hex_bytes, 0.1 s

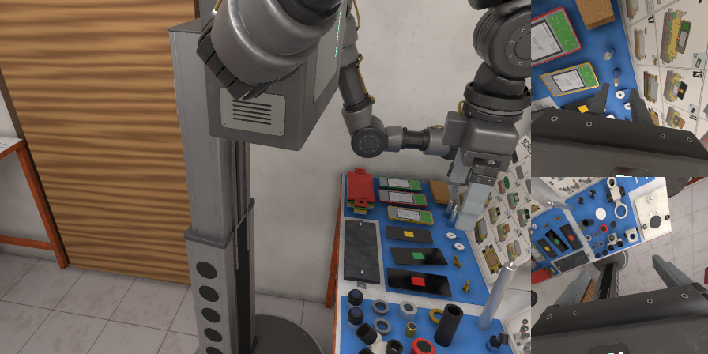R 274 295 431, 0 100 0, -34 0 -94, 110. L 606 668 954, -1 100 0, 76 1 -66, 36. Base. Camera 775, 0 53 85, 100 -1 0

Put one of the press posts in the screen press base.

8008008008008008000008147EB808800800800AC1800800800
